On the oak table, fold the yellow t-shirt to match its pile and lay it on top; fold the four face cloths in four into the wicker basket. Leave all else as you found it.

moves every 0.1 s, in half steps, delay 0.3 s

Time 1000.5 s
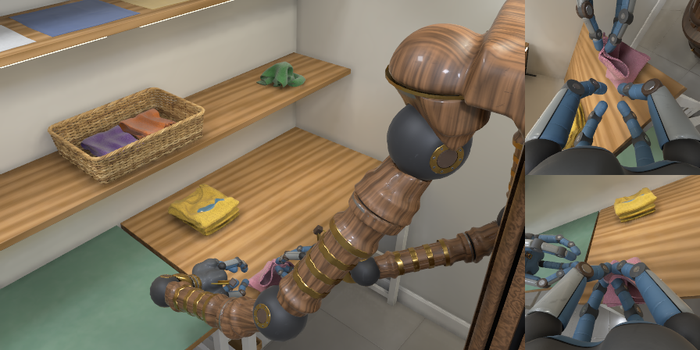C533 R507769538423538552551585515004t500487680i511498679m493511679r484501682e660708507 L473771527561547564561523424034t500527679i527500679m500473679r473500679e502692423

hold
hold
L504498500
L508500500496498498500t500502500i502500500m500498500r498500500
L514502500492494494500
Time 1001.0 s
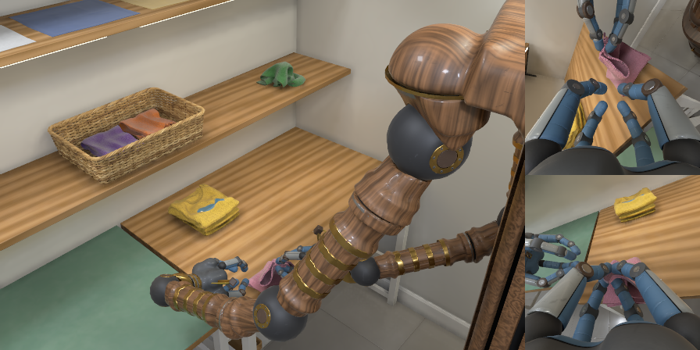C533 R507769538423537552551585515004t500487680i511498679m493511679r484501682e660708507 L473770528561547564561523424034t500527679i527500679m500473679r473500679e502692423

L518504500488492490500
L520506500486490488500
L520508500484488486500
L522508500484488486500
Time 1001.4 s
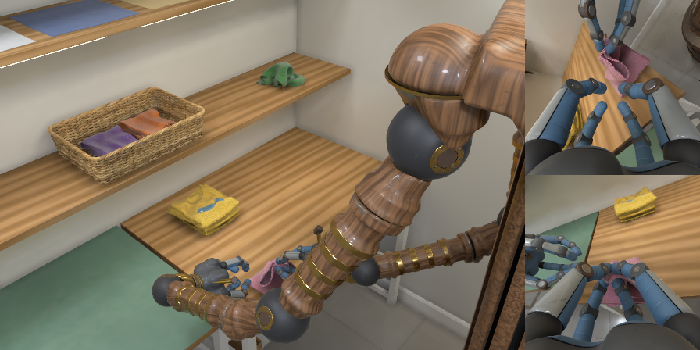C533 R507769538423538552551585515004t500487680i511498679m493511679r484501682e660708507 L474771528561547563564518425037t500528679i529500679m500471679r472500679e504693422

L524508500484488486500e510504494
L524508500484488486500
L522506500484488486500
L520506500486490488500
